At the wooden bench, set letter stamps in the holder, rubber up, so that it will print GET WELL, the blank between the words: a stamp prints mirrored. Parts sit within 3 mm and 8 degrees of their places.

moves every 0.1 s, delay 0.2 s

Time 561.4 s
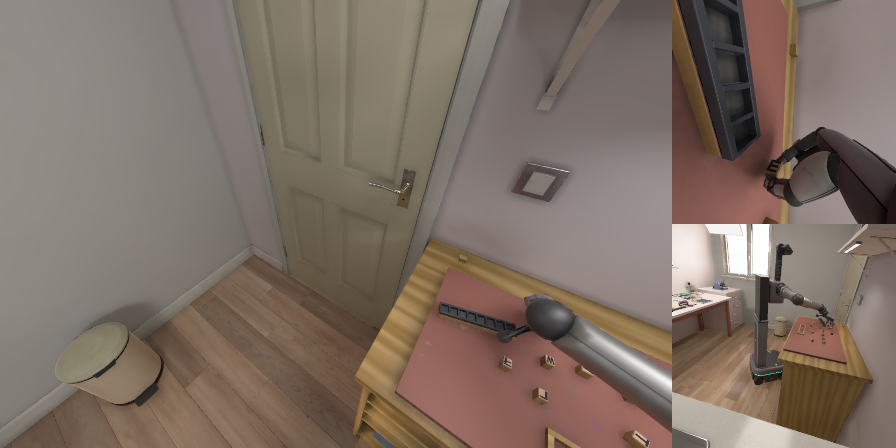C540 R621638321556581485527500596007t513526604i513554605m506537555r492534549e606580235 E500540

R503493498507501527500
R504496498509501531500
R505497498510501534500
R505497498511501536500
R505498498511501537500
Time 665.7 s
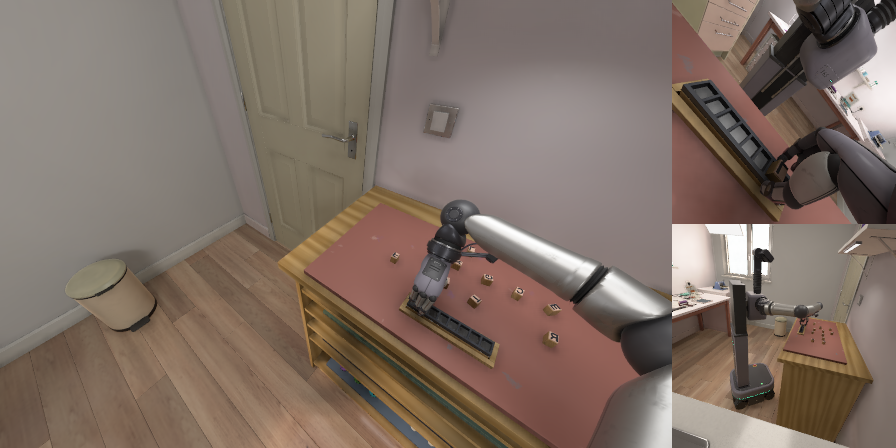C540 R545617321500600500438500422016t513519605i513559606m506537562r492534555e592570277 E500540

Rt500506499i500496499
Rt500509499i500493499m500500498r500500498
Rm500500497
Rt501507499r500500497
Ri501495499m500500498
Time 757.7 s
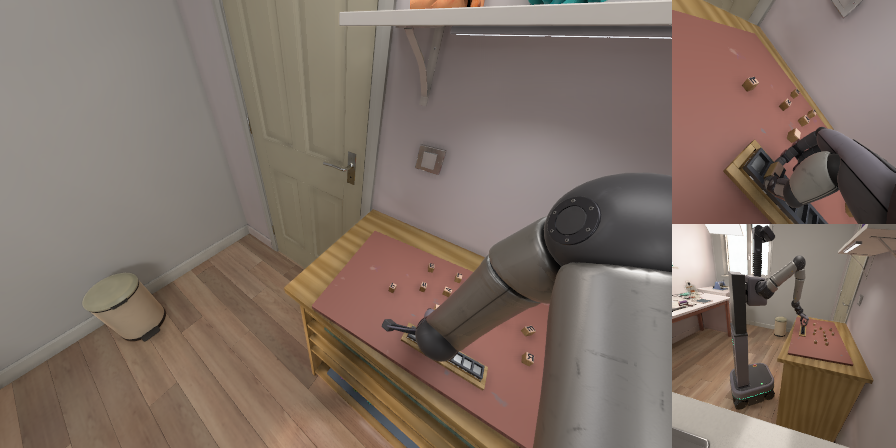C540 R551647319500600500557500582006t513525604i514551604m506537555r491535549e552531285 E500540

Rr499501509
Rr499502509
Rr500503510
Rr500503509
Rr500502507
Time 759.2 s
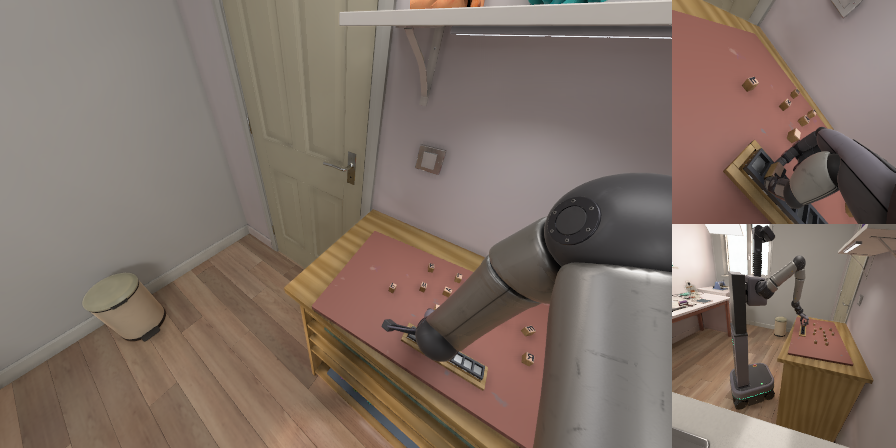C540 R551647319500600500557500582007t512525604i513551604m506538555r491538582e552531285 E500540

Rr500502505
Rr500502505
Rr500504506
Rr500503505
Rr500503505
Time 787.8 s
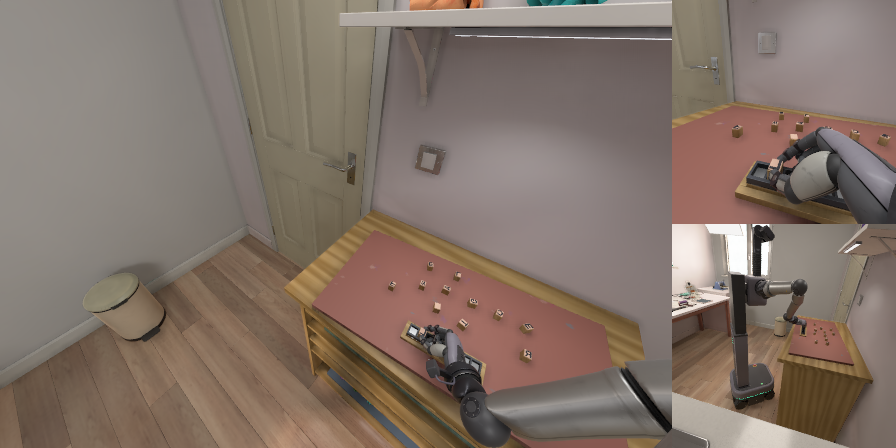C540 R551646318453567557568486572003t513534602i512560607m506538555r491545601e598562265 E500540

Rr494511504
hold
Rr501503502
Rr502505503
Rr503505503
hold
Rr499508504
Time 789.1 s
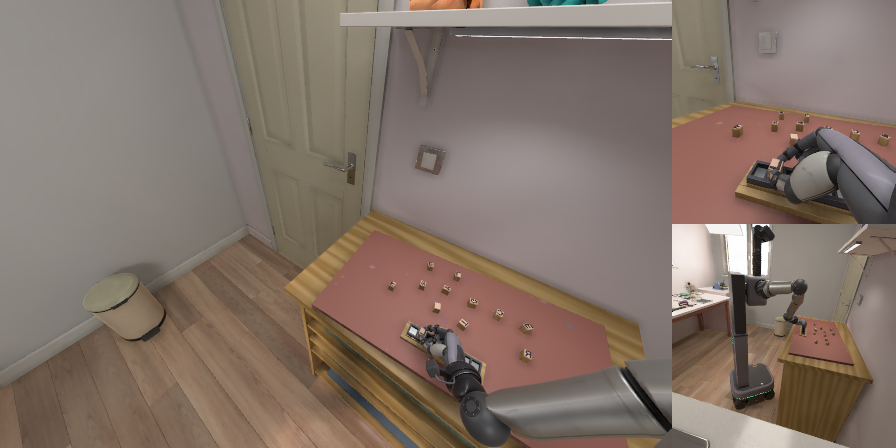C540 R551646318453567557568486572003t513534601i512561607m506538555r491545601e598562265 E500540

Rr494510504
hold
Rr501505502
Rr502507503
Rr503509504
Rr502510504
Rr499511504
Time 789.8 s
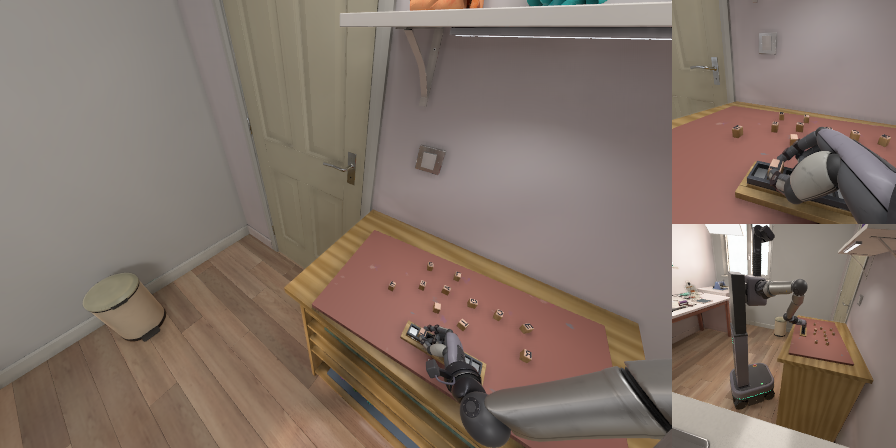C540 R551646318453567557568486572003t514533602i513560607m506538555r491545601e598562265 E500540

Rr495512504
Rr497501501
hold
hold
hold
hold
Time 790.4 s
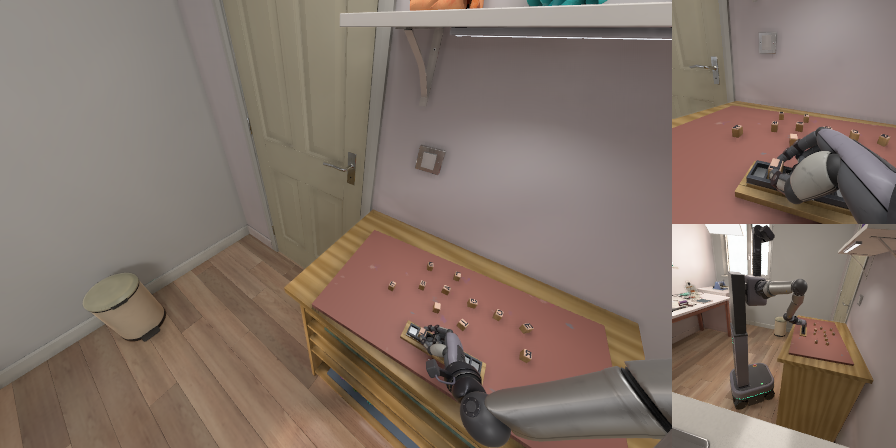C540 R551646318453567557568486572003t513534601i512561607m506538555r491546602e598562265 E500540

hold
hold
hold
Rr499503502
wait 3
Ri502483496
Rr499502501
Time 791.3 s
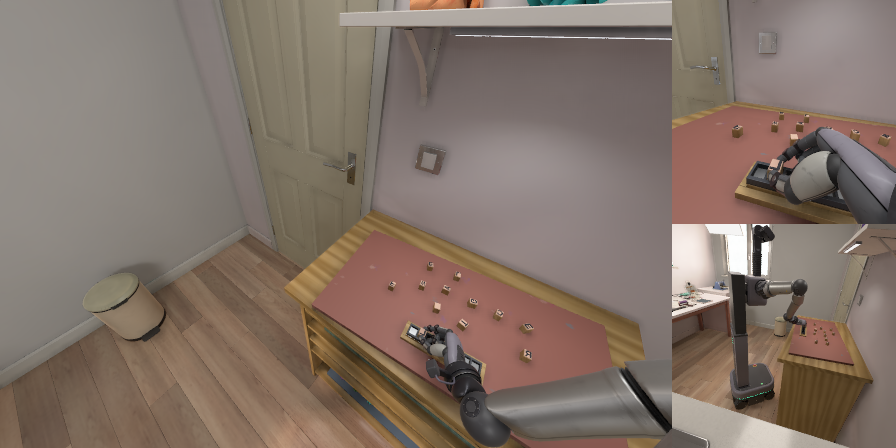C540 R551646318453567557568486572003t513533602i512559607m506538555r491543600e598563265 E500540

hold
hold
hold
hold
hold
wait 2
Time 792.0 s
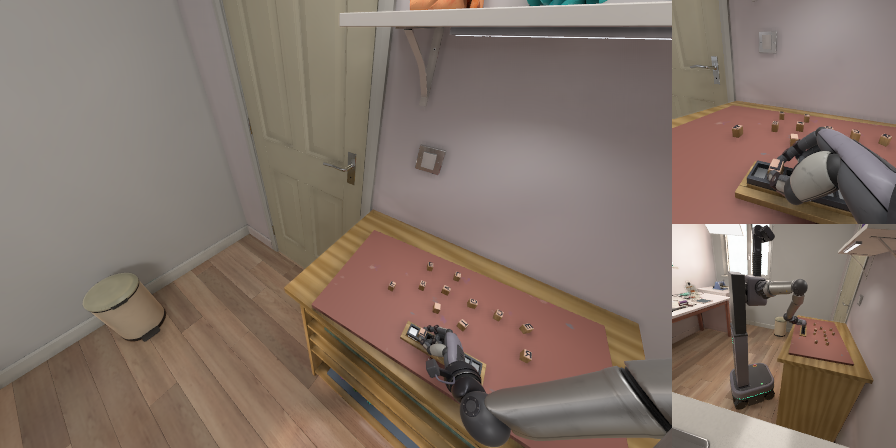C540 R551647318453567557568486572004t513532602i512559607m506538555r491542599e598562265 E500540

hold
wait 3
Ri502483496r499502502
hold
hold
Ri503483496
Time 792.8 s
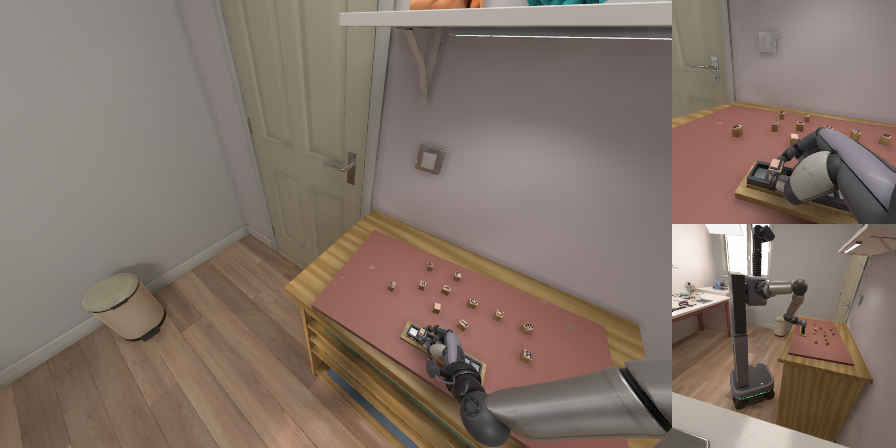C540 R551647318453567557568486572004t513532602i512559607m506538555r491541599e598562265 E500540

hold
R500505499499500500500
R500504500496499497500
R499503501492499493500
R498502502487498488500
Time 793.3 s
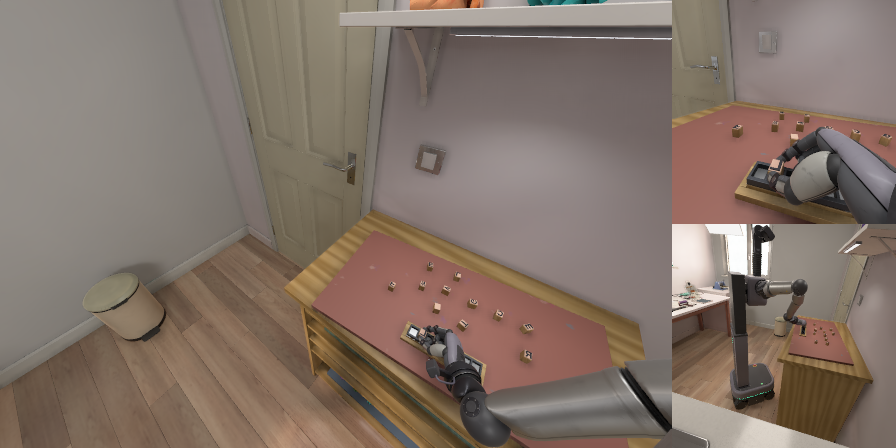C540 R551647318453567557568486572004t513531602i513558607m506538555r491540598e598562265 E500540

R497501503483497484500
R497500504480496481500
R496500504478497479500i502483495r500501501
R496499504476497478500r500501500
R496499504476498478500
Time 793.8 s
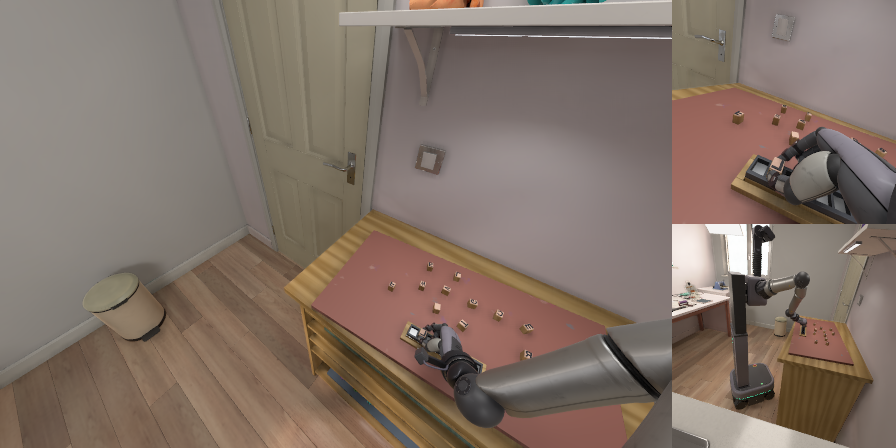C540 R550647318465584541563488577004t514532602i513558607m506538555r490543600e589551272 E500540

R496499504477498480500
R496500504480499483500
R496500503484500486500t501513495
R496500502489500490500
R497500501493500495500
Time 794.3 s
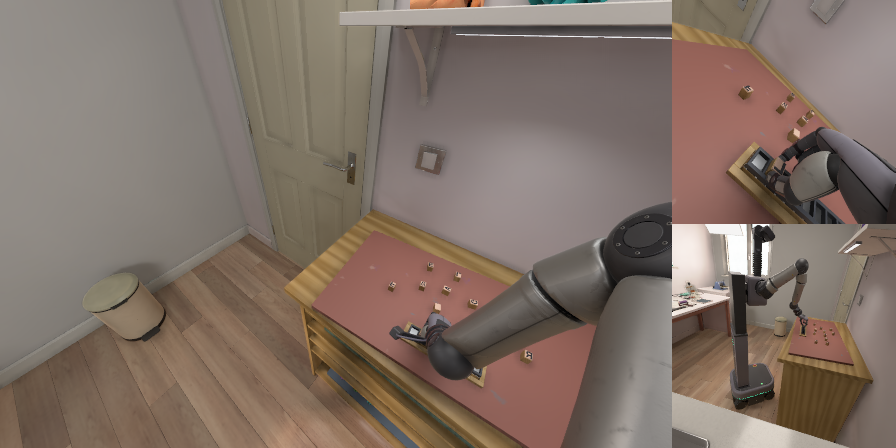C540 R551647318491599510558496582004t513530602i513557606m506538555r490543600e563534283 E500540

Ri502483495
R499501500
hold
hold
hold
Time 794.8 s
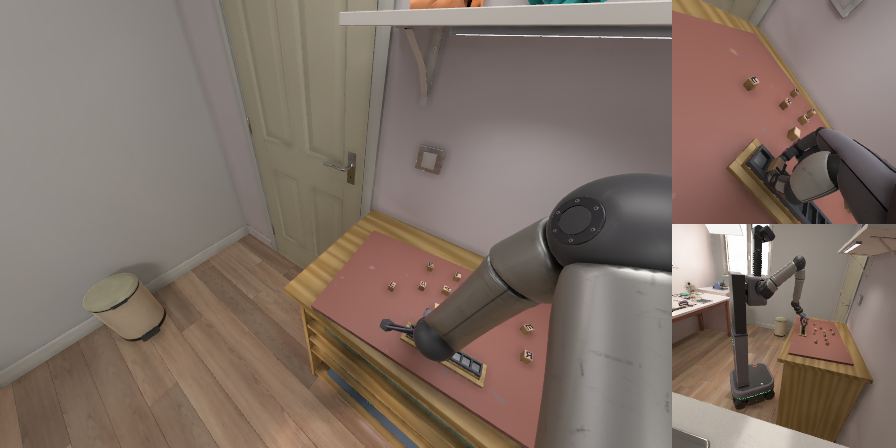C540 R550646318500600500558500582004t513531602i513558606m506538555r490543600e552531285 E500540

hold
hold
R500501501t501509497i501488497
R500500503t500503499i500496499
R501500504t500499500i500501500
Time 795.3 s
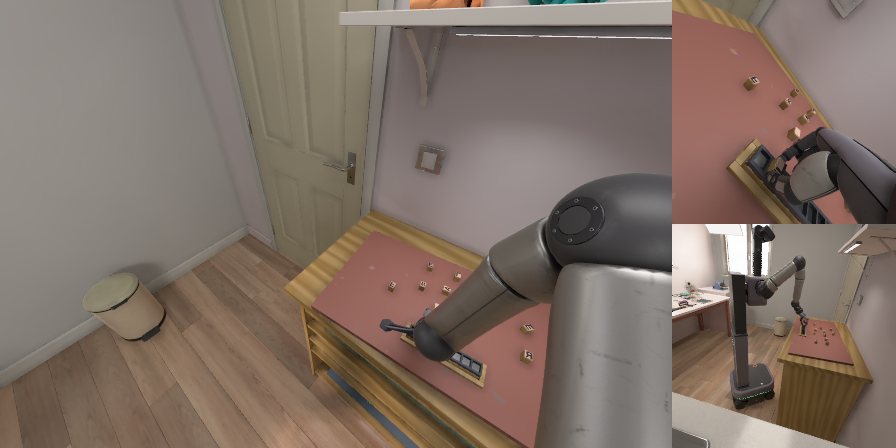C540 R550646318500600500558500582004t513531602i513558606m506538555r490543600e552531285 E500540

R501500505500501500500t500498500i500503500
R501500503500506500500t500498500i500504500
R501500502500513499500t500498500i500505500r500498498e491501504
R500500501500523499500t500494501i500503500m500499504r502486478
R500500501500532499500t500493501i500500499m499500505r502487471
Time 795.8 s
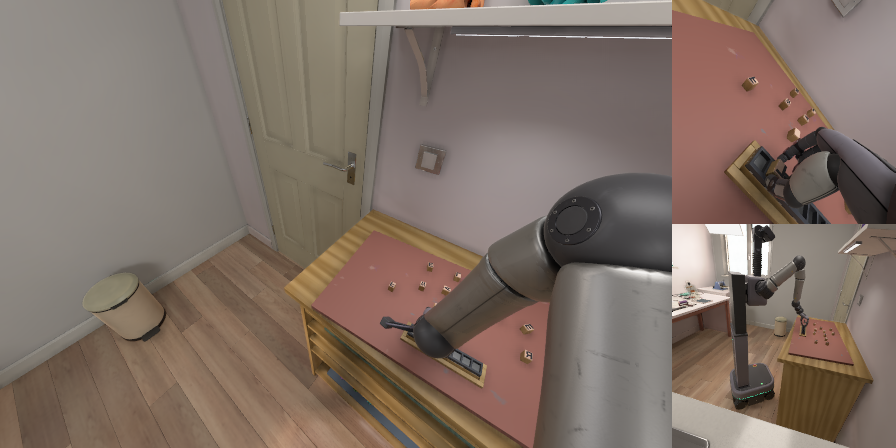C540 R551646319500600500559500581010t513526603i512561606m506538555r490543600e551531285 E500540

R499500501501540500500t500492501m499499506r501493467
R498499500501546500500i500498499r500500479e485507509
R498499499500550500500m500500502r500503486
R499500498500552500500t501500500m500500501r500501494
R499500498499552501500m500500501r500501496
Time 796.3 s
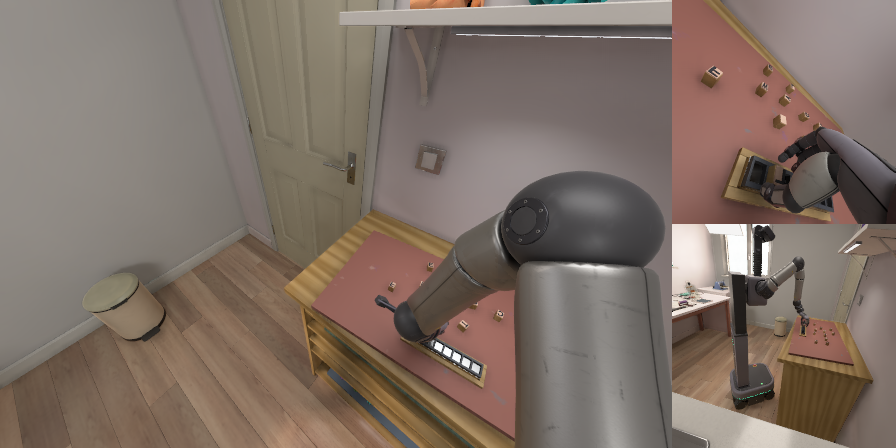C540 R551647320500600501589499545020t512517604i512562605m505536561r492531564e544533288 E500540

R499501498499551501500m500500501r500501497
R498501498499547501500
R498500498500542500500
R499500498500533500500
R499501499500524500500
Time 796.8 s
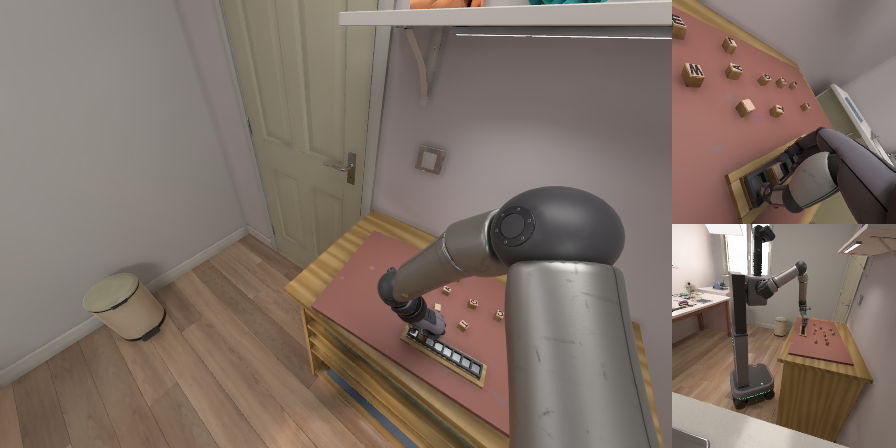C540 R551646320500600500596500473019t513517604i512561605m505536562r492533556e547539292 E500540

R499500499500514500500
hold
hold
hold
R499499499500500500500
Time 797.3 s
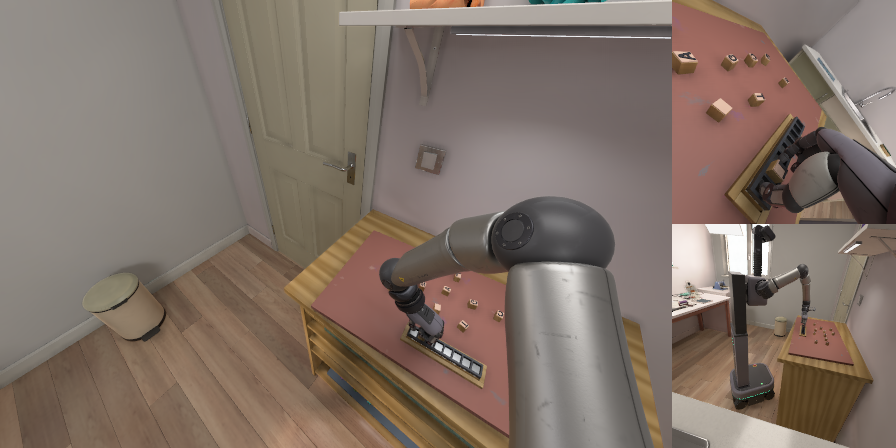C540 R551647319500600500582500443019t513517604i512562605m505536562r492533556e549543294 E500540

hold
hold
hold
R501499499t499495500i500505500
R502499498t499486500i500513500
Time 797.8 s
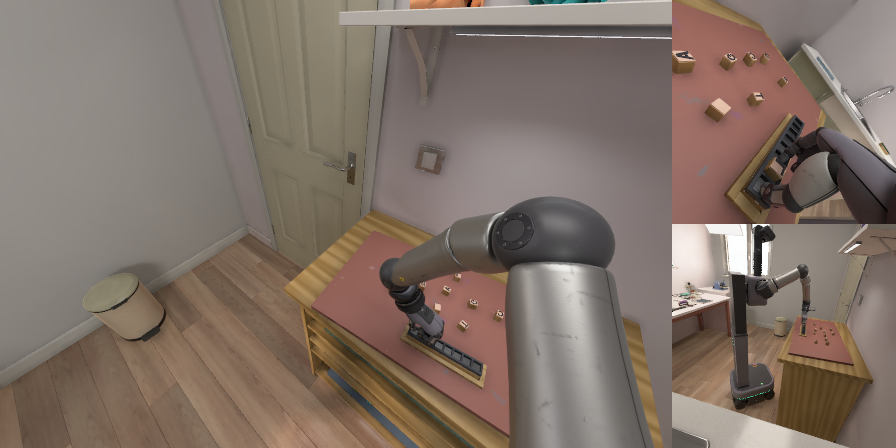C540 R551647319500600500582500442019t513517604i512562605m505536562r492533556e549543294 E500540

R503499497t500481500i500518500
R503499497
R503500496i500510500
R503500497t500497500
R503500497i500501500
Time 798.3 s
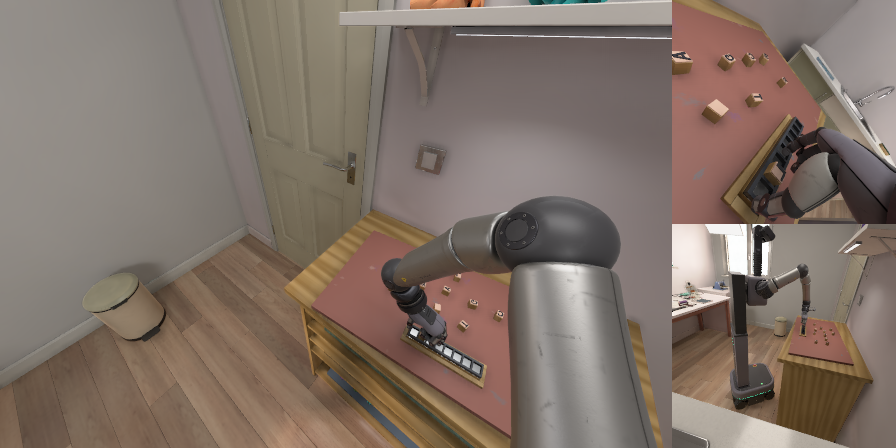C540 R552647319500600500582500443044t513501604i512578605m505536562r492533556e550542293 E500540

R503500497
R503500497
R503500497
R503499497
R503499496
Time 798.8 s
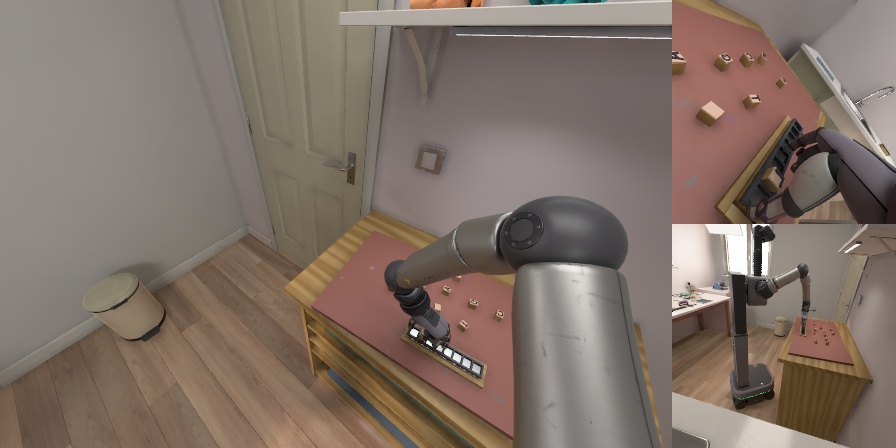C540 R553647318500600500582500442049t513498604i512581605m505536562r492533556e551542293 E500540

R503499496
R503500497
R502500498502500503500
R501501498504500506500
R501502498507500509500
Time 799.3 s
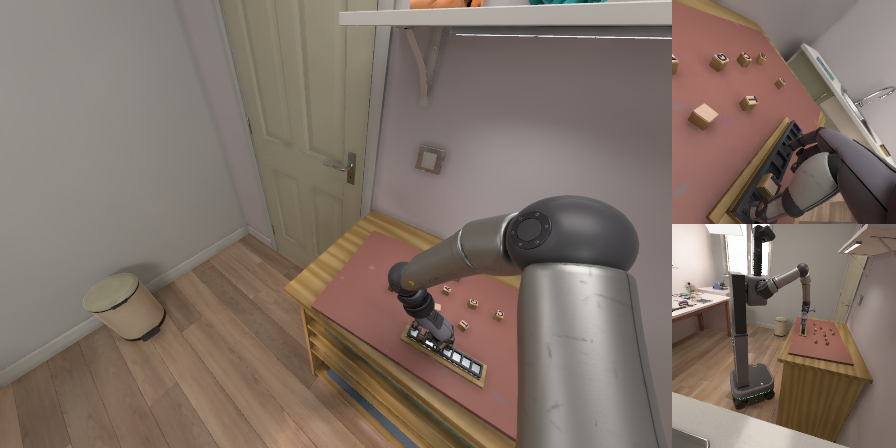C540 R555647316500600500582500443048t513498604i512581605m505536562r492533556e552541292 E500540

R501502498507500510500e516493489
R500501498506500508500
R500500499504500505500
R499500499
hold
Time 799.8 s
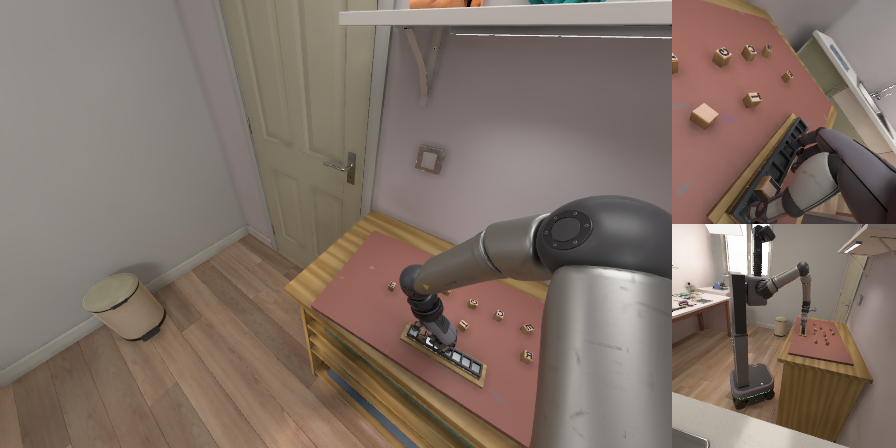C540 R555647316489599508581514443048t513498604i512581605m505536562r492533556e557539289 E500540

hold
hold
hold
hold
hold
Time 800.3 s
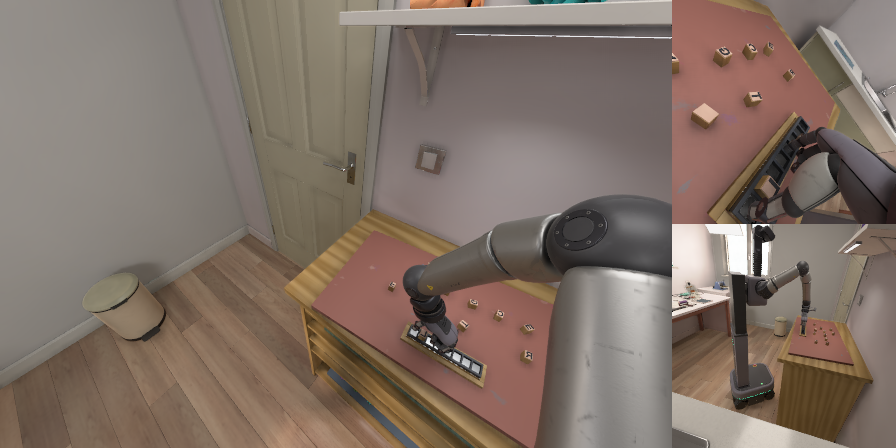C540 R555647316487599510581516443049t513498604i512581605m505536562r492533556e559538288 E500540

hold
hold
hold
hold
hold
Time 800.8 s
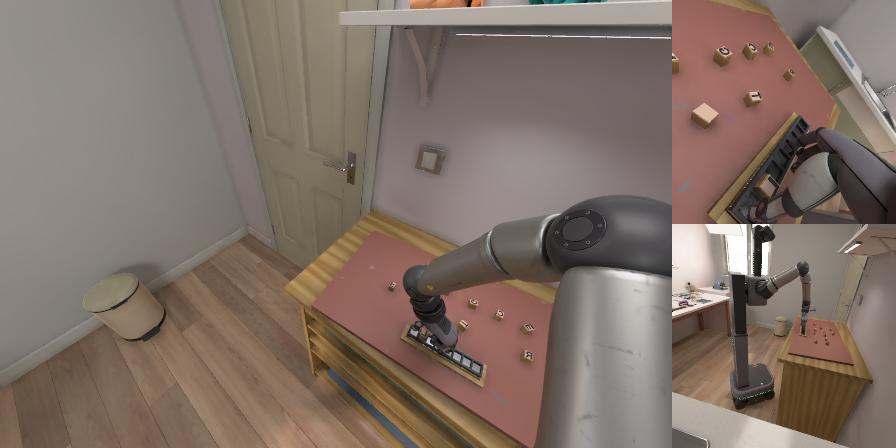C540 R555647316487599510581516443049t513498604i512582605m505536562r492533556e559538288 E500540

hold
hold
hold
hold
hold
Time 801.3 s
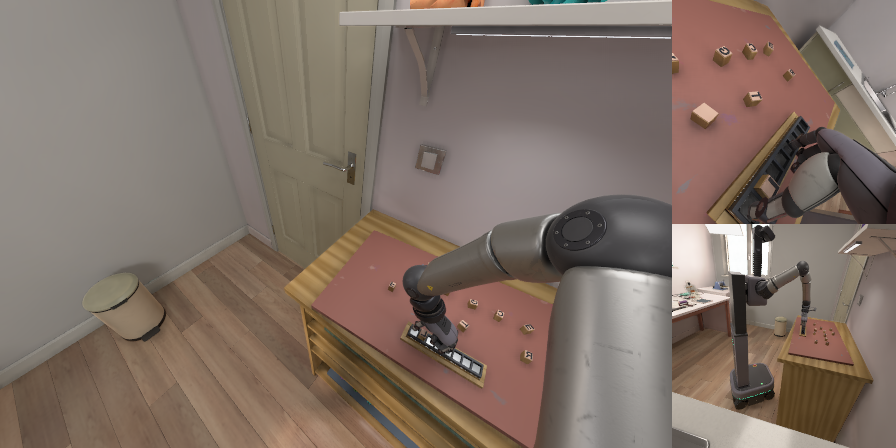C540 R555647316487599510581516443049t513498604i512582605m505536562r492533556e559538288 E500540

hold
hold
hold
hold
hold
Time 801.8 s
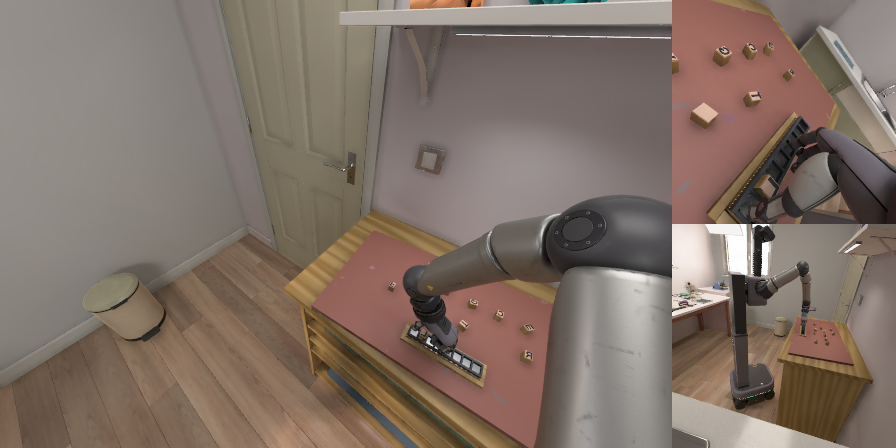C540 R555647316487599510581516443049t513498604i512582605m505536562r492533556e559538288 E500540

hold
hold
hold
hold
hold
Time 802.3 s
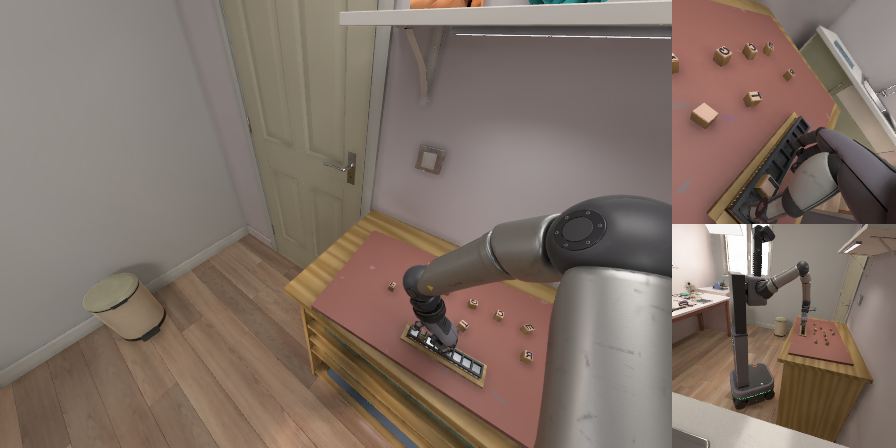C540 R555647316487599510581516443049t513498604i512582605m505536562r492533556e559538288 E500540

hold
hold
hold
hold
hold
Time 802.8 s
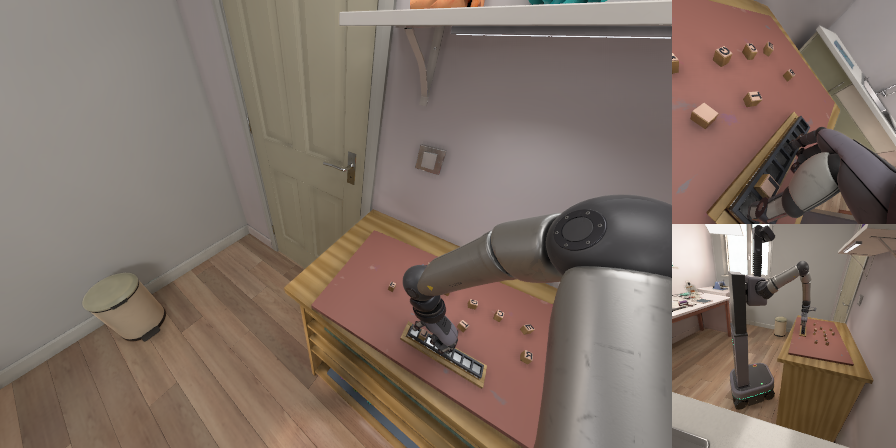C540 R555647316487599510581516443049t513498604i512582605m505536562r492533556e559538288 E500540

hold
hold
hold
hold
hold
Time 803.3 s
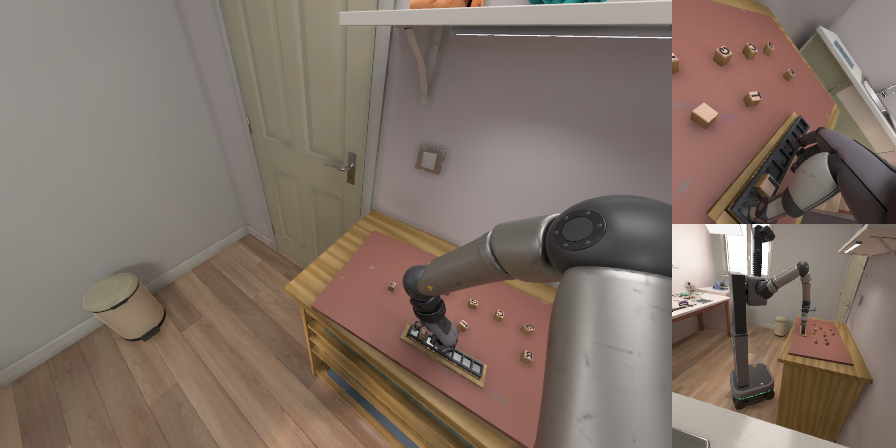C540 R555647316487599510581516443049t513498604i512582605m505536562r492533556e559538288 E500540

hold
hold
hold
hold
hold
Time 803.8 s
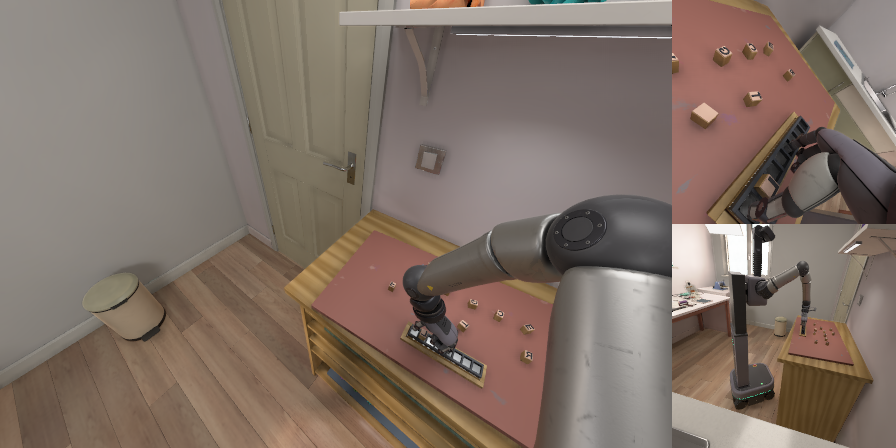C540 R555647316487599510581516443049t513498604i512582605m505536562r492533556e558538288 E500540

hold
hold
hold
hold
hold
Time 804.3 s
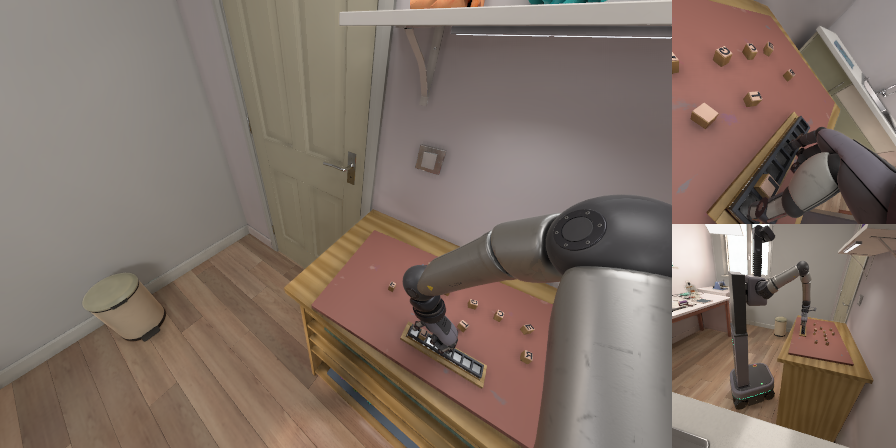C540 R555647316487599510581516443049t513498604i512582605m505536562r492533556e559538288 E500540

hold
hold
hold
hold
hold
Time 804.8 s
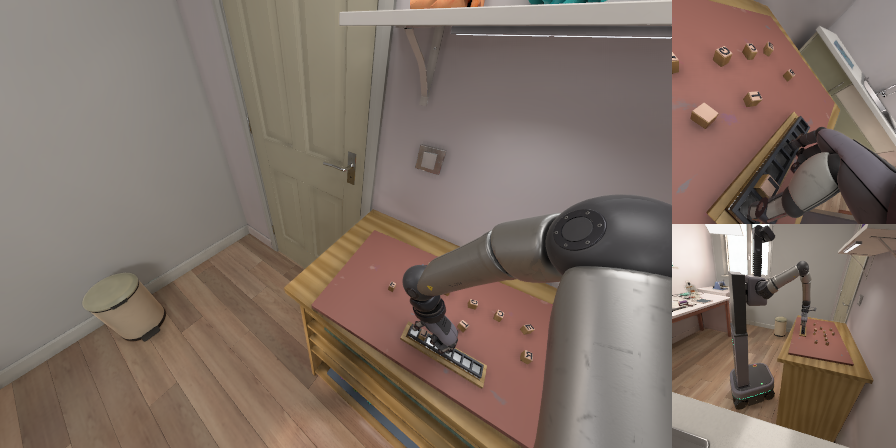C540 R555647316487599510581516443049t513498604i512582605m505536562r492533556e559538288 E500540

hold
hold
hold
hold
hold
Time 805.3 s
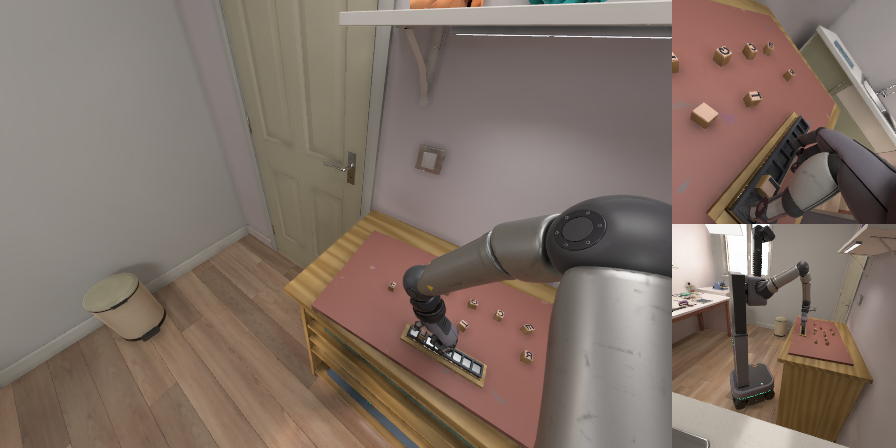C540 R555647316487599510581516443049t513498604i512582605m505536562r492533556e559538288 E500540

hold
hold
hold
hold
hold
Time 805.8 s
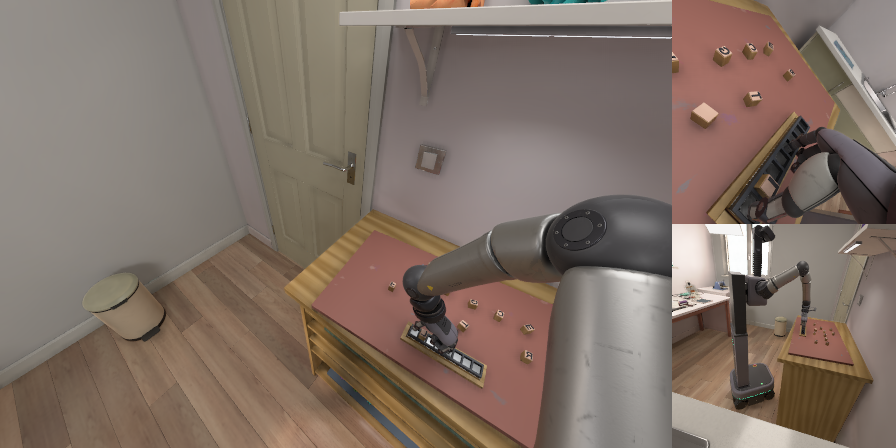C540 R555647316487599510581516443049t513498604i512582605m505536562r492533556e559538288 E500540

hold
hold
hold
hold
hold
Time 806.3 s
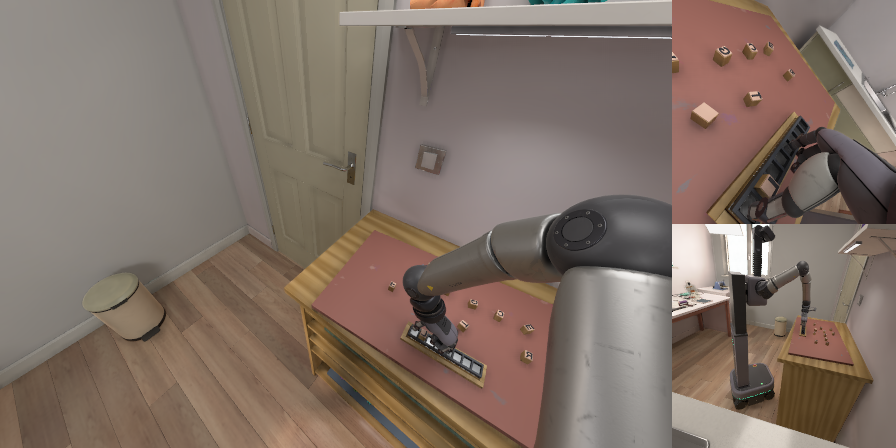C540 R555647316487599509581516443049t513498604i512582605m505536562r492533556e559538288 E500540

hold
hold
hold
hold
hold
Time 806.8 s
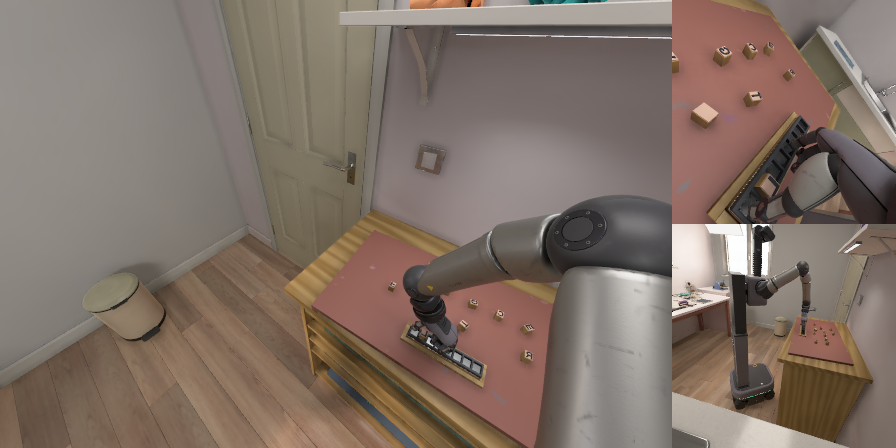C540 R555647316487599510581516443049t513498604i512582605m505536562r492533556e559538288 E500540

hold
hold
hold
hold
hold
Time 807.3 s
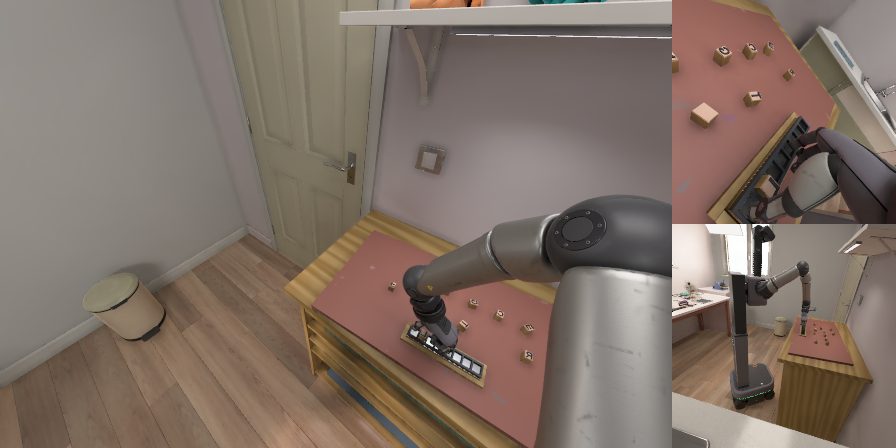C540 R555647316487599509581516443049t513498604i512582605m505536562r492533556e558538288 E500540

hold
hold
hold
R500501499t500506500i501494500
R501501498
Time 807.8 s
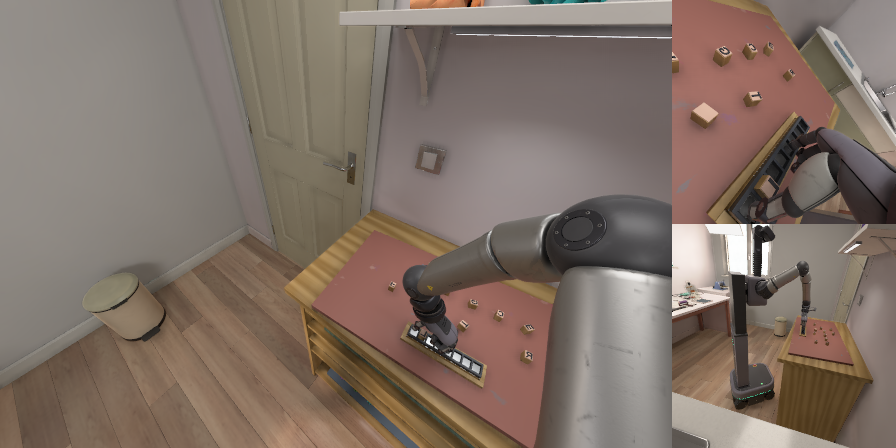C540 R555647316487599509581516443049t513498604i512581605m505536562r492533556e558538288 E500540

R501502498499500500500i500494500
R501502498i500497501
R500502498t500508501i500491501m500500498r500501498
Rt500502500i500497500m500501500r500501500
Rt501502500i500498500m500500501
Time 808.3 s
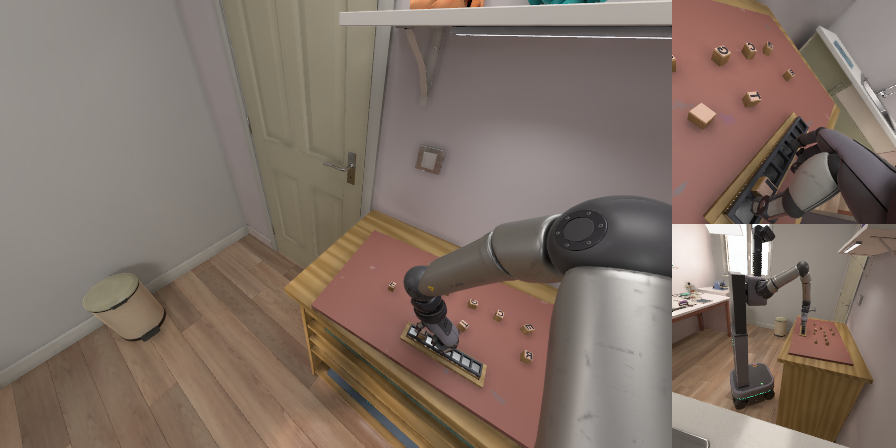C540 R556647316487599509581516443041t512502604i513576605m505536562r492533556e559538288 E500540

Rt501503500i500498500m500500501r500500501
hold
R499502500t501504500
hold
Rt501504500i500497501
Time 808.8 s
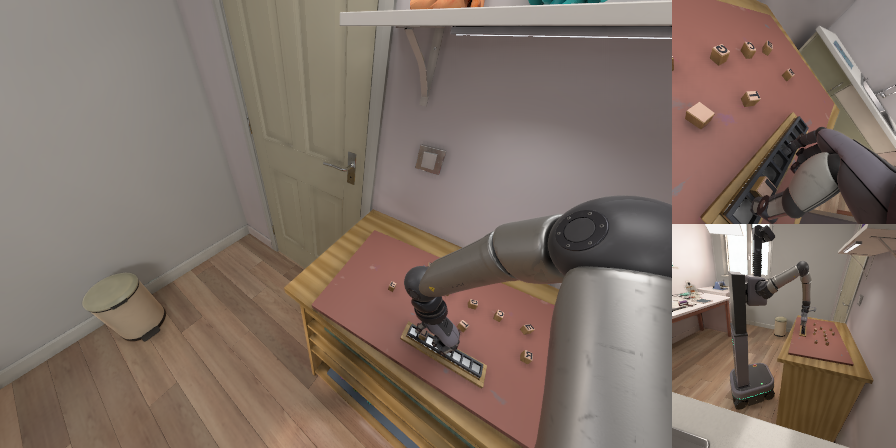C540 R556648315487599509581516443041t513503604i512575605m505537562r492534556e559539288 E500540

Rt501505500
R499502500500500499500
hold
Rt500505501i500496501
hold
R500502500i501495501
hold
Ri501494501
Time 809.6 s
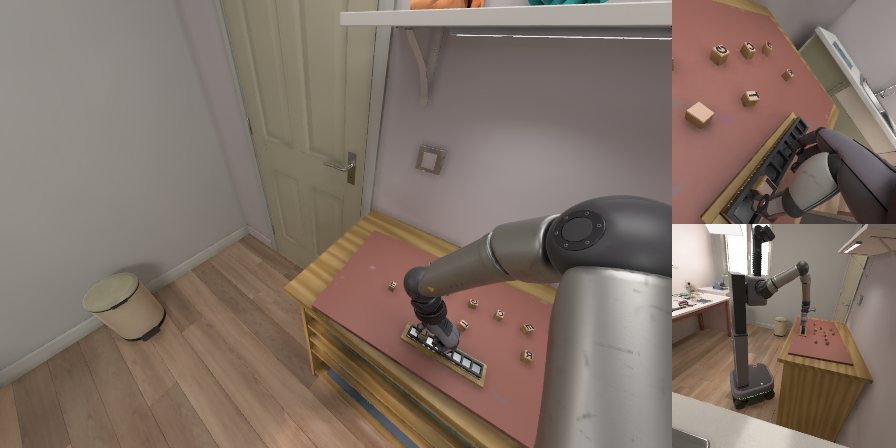C540 R556648315488599509581515443040t513504605i512576605m505537562r492534556e559539289 E500540

Rt501506500
hold
hold
Rt500506500i501494500
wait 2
Rt500510500i501492500
Rt501524498i502478498m500500498r500500498
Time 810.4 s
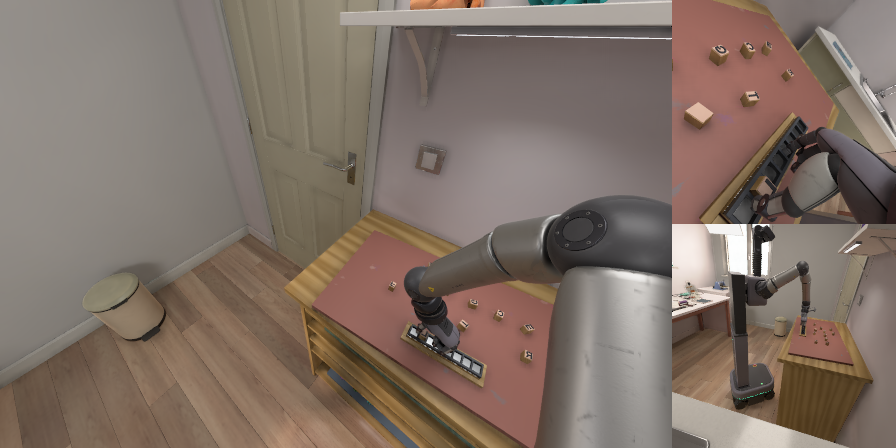C540 R556648315488599509581515443040t513503604i513575605m505537562r492534556e559538288 E500540

Rt502539492i503463493m500500497
Rt503544489i504458490r500500497
Rt504542489i504460490m500500497
Rt504539490i505462491m500500497r500500498
Rt503536492i504464493r500500498
Rt501533494i500467494m500500497r500500498
Rt501529495i500471495r500500498
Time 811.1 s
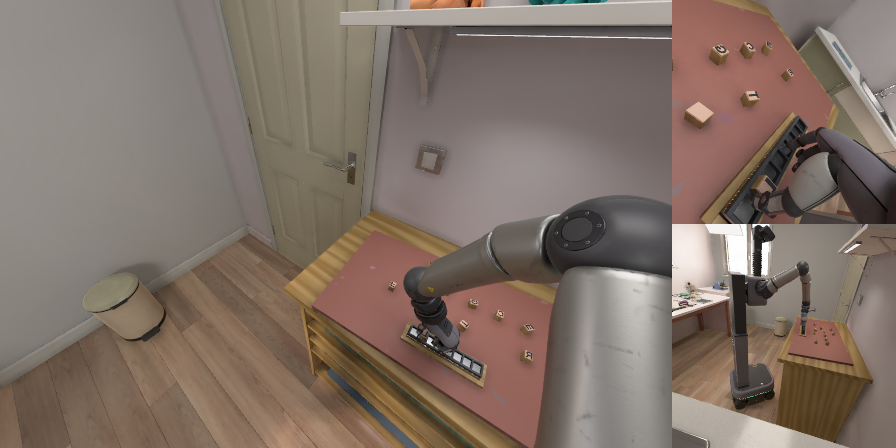C540 R556648315488599508581515443037t514506605i516574605m505537558r492534552e559538288 E500540

R500502500t499503500i499496500m500500505r500500505
Ri499495500m500499506r500500505
Rt500504500m500500505
Rt500507500i500493500m500500503
Ri501493500
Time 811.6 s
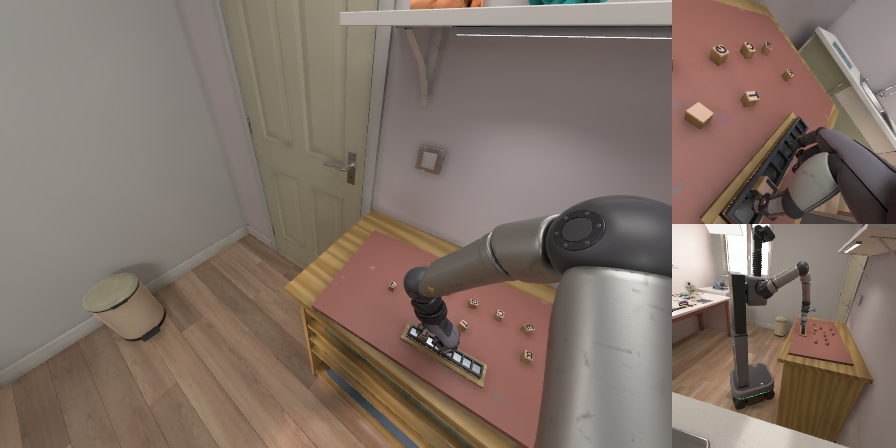C540 R556648315488599509581515443039t512504604i512575605m505536560r492534554e559538288 E500540

Rt501509501i502492501
Rt501510500
Rt501511500i501491501
Rt501512500i501490501
Rt501512500i501489501
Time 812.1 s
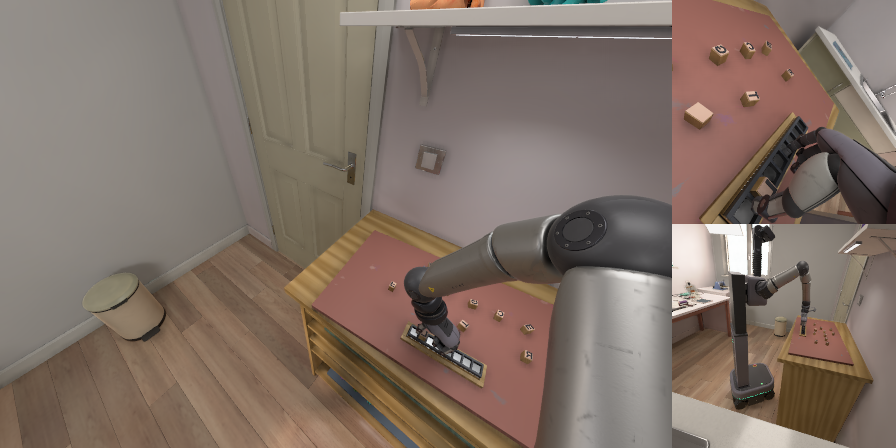C540 R556648315488599509581515443039t512503604i513574605m505536563r492534555e559538288 E500540

Rt501513500
Rt501514500i501487500
hold
Rt501515500i501486500
Rt501516499
Rt501517499i501485499
Ri501484499
Rt501518499
Ri501483499
Rt501519498i501482499
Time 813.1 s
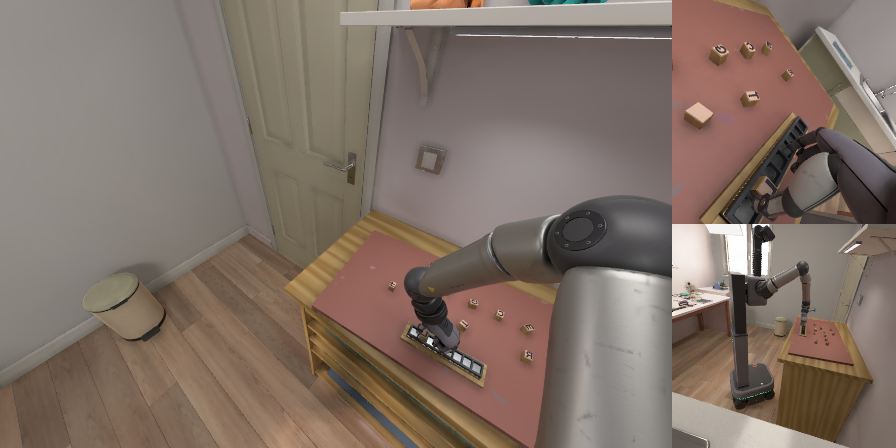C540 R556648315488599509581515443038t513504604i513574605m505536563r492534555e559538288 E500540

Rt501520498
Rt501521498i501481499
Ri502481499
Rt501522498i502480499
Rt501523498i502479499
hold
Rt501524498i502478499
hold
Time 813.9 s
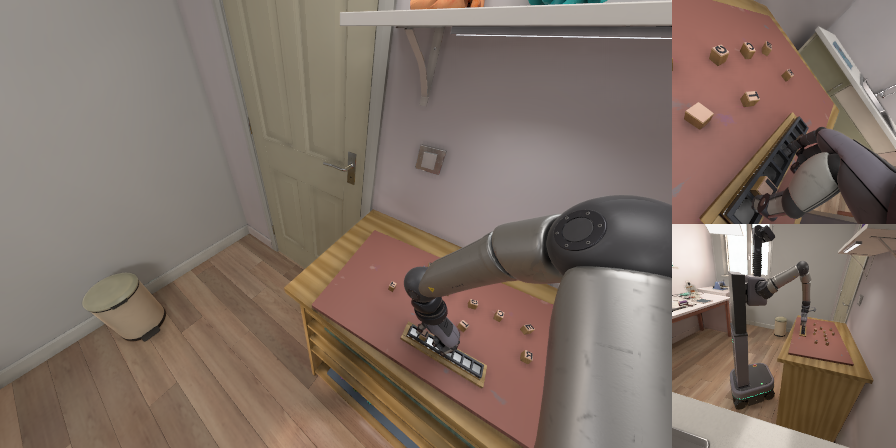C540 R556648315488599509581515443038t513505604i512574605m505536563r492534555e559538288 E500540

Rt502525497i503477498
Ri503476497
Ri503475497
Ri502475497
Rt501526497i502474497
